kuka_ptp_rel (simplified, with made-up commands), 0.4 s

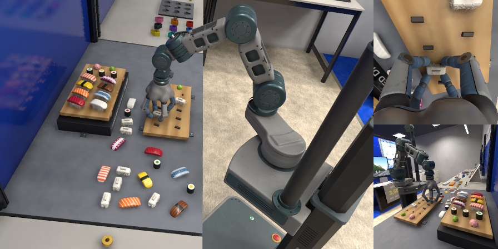R joints 26 -60 28 105 1 46 -123, 533 146 846, 1 0 -100, -92 39 -1, 42, tips 0 -31 157, 32 0 157, 0 30 157, -31 0 157. Torso joints 551. Base. Camera -125 830 1660, 44 -60 -67, -72 -68 13

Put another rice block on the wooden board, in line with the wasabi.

PTP_REL {A1 -0.12, A2 -0.04, A3 -1.00, A4 -0.08, A5 0.03, A6 1.05, A7 0.13}
GRIP(55.1)
SET_thumb({thumb_x 0.0, thumb_y -0.9, thumb_z 0.0})
SET_index({index_x -0.5, index_y 0.0, index_z 0.0})
SET_middle({middle_x 0.0, middle_y 3.4, middle_z -0.4})
SET_ring({ring_x -0.5, ring_y 0.0, ring_z 0.0})
